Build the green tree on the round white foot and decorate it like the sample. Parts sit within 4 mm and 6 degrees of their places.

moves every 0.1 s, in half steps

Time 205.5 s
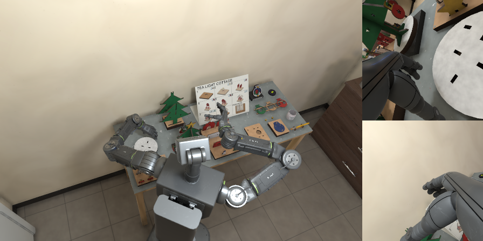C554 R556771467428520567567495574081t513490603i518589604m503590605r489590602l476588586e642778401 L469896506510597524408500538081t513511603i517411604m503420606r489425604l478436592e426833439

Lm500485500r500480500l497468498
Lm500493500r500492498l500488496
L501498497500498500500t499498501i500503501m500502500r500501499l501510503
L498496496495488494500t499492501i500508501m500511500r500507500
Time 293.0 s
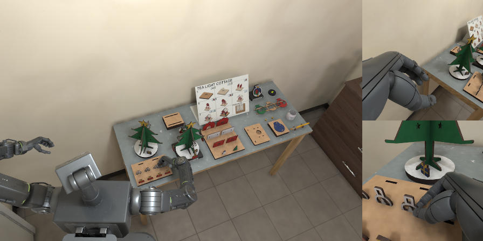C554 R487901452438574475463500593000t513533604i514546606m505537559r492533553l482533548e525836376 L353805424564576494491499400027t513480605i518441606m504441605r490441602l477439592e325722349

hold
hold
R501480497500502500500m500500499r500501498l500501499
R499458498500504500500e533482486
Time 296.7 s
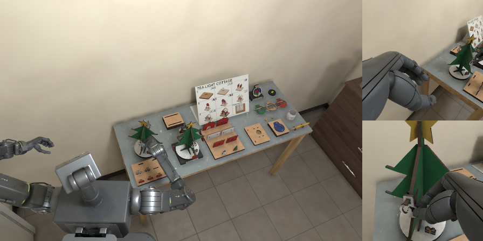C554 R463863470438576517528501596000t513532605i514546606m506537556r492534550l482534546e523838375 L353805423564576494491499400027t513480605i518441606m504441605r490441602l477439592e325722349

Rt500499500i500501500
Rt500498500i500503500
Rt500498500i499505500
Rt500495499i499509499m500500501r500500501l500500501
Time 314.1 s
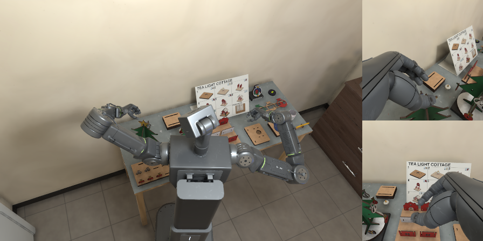C554 R614805482436577494491500600008t512525605i513554606m505537562r492534555l482533550e660805396 L457805481564576494492499400027t513480605i518442606m504441605r490441602l477439592e430722407

hold
hold
hold
hold
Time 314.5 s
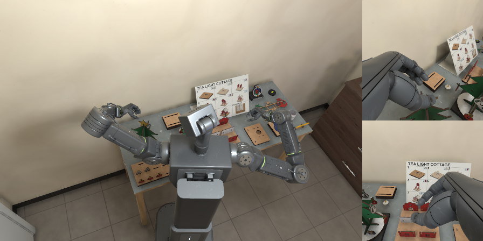C554 R614805482436577494491500600008t512525605i513554606m505537562r492534555l482533550e660805396 L457805481564576494492499400027t513480605i518442606m504441605r490441602l477439592e430722407

Lt500503501i499495501m500504498r500501500
Lt500512501i498485501m500514489r500511494l500504499
Lt500522500i496476500m501521474r501522480l504520490
Lt500525498i496476497m501518467r502524463l506528474
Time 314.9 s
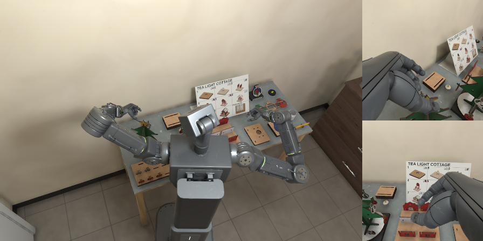C554 R614805482436577494491500600008t512525605i513554606m505537562r492534555l482533550e660805396 L458805481564576494492499400043t513496606i515421607m504460585r490459588l480453586e430722407

Lt500519497m501507474r502514465l504520465
Lm501501484r501503478l501507471
Lr500500492l500500484
Lm500500496r500500496
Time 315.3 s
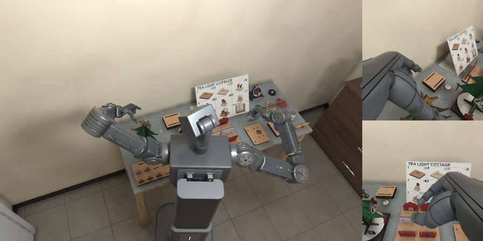C554 R614805482436577494491500600008t512525605i513554606m505537562r492534555l482533550e660805396 L457805481564576494492499400059t512510603i513415605m505463564r492467559l482467552e430722407

Lr500499496
L498502496t500493501i499502500r500499497l500500499
L496516482498494496500t500488501i499508500e483518479
L490534465499488494500t500485501i500511500e468534462
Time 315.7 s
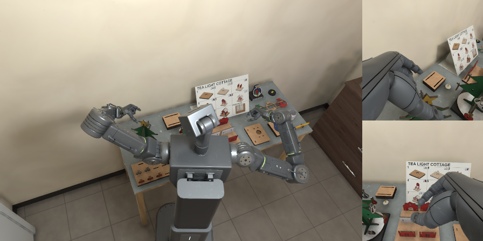C554 R614805482436577494491500600008t512525605i513554606m505537562r492534555l482533550e660805396 L457806480565576495493499400047t513501604i512421606m505463562r492466556l482467550e429723406

L483562442498486492500t500487500e456550450
L477584426498486492500t500487500i500509499
L475600417496486493500t500487500i500511500
L476610414496488493500t500488500i500512500
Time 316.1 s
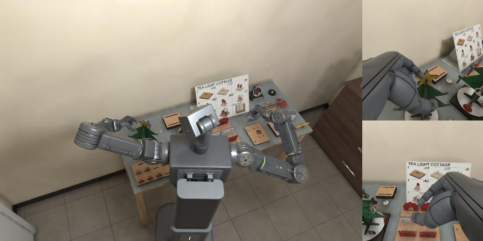C554 R614805482436577494491500600008t512525605i513554606m505537562r492534555l482533550e660805396 L453820469569573500502498400024t513485605i513434605m505463562r492466556l482467550e422732398

L478614410495490494500t500491500i500512500
L478616410496490495500t500492500i500510500
L478616410496490495500t500498500i500505500
L478616410496490497500t500497500i500504500
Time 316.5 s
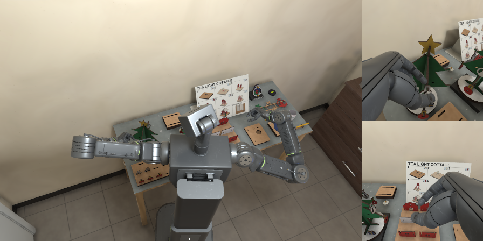C554 R614805482436577494491500600008t512525605i513554606m505537562r492534555l482533550e660805396 L450839455572570503508496400011t513478605i513444605m505463562r492466556l482467550e415745392

L478618410496492495500t500498499i500503499
L481618411497492495500t501493498i501508498m500500498r500500498l500500498
L484620412496492495500t500501500i499500500m500500501r500499500l500501500
L486620413496490497500t500498500i500502500m501500500l500500499
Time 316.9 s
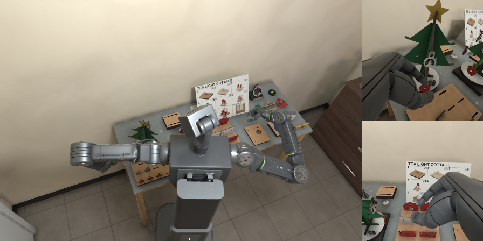C554 R614805482436577494491500600008t512525605i513554606m505537562r492534555l482533550e660805396 L447858440574567506513495401006t513475604i513448605m505464562r492466555l482467550e411758391

L489622414496490497500t500494499i501506499m500500498r500500498l500500498
L490622416496490497500t500501500i500499500m500500501r500501500l500500501
L497622421496488495500t499502501i499496501m500500501r500500501l500500501
L502618428496488495500
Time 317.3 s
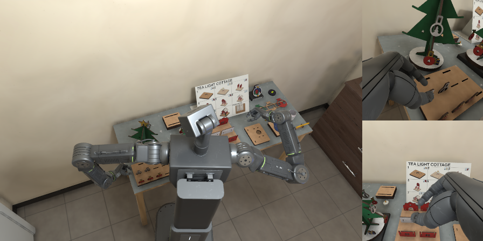C554 R614805482436577494491500600008t512525605i513554606m505537562r492534555l482533550e660805396 L446878427575565510520493402006t513474604i513448605m506463562r492466555l482467550e407775399

L514606442495486494500t500501501e506622562
L523586460495486494500i500499500e511604541
L523558475
hold
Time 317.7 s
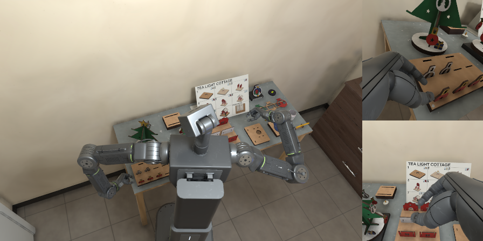C554 R614805482436577494491500600008t512525605i513554606m505537562r492534555l482533550e660805396 L448891421577563514526490404007t513475605i513447605m506463562r492466556l482467550e408792407

hold
hold
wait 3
L498500501
hold
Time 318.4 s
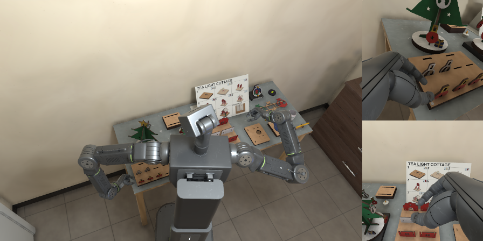C554 R614805482436577494491500600008t512525605i513554606m505537562r492534555l482533550e660805396 L449892420577563514526489404007t513475605i513447605m506463562r492466556l482467550e408794407

L498500501
L498500501
hold
hold
hold
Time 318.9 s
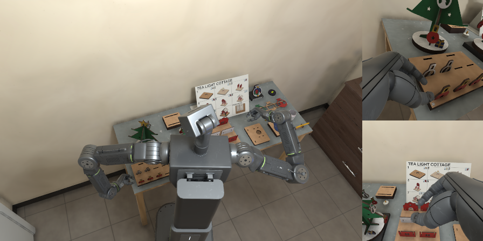C554 R614805482436577494491500600008t512525605i513554606m505537562r492534555l482533550e660805396 L448892421577563514526489404007t513475605i513447605m506463562r492466556l482467550e408794407

L513514500
L526530503
L535540507501500502500
L537540508499500503500
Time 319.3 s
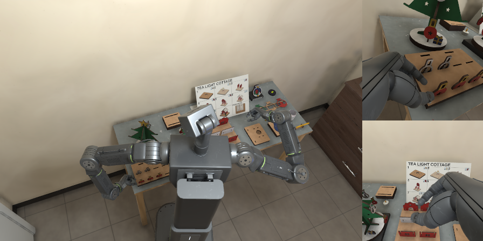C554 R614805482436577494491500600008t512525605i513554606m505537562r492534555l482533550e660805396 L452896422576563514526490404007t513475605i513447605m506463562r492466556l482467550e409798409

L533534508
L528528507
L518518505
hold
